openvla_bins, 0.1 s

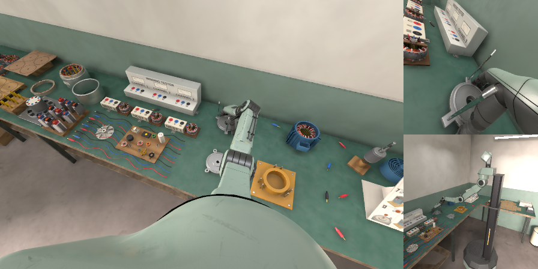R 153 -65 1069, -3 60 80, -36 -75 55, 115, tips 19 -17 146, 27 131 147, 5 133 147, -16 129 144. Base. Head 19 54. Camera 848, 0 -58 -81

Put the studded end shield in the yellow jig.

128 128 128 128 128 128 255 128 130 128 128 128 128 128 127 128 128 125 128 128 128 128 128 128
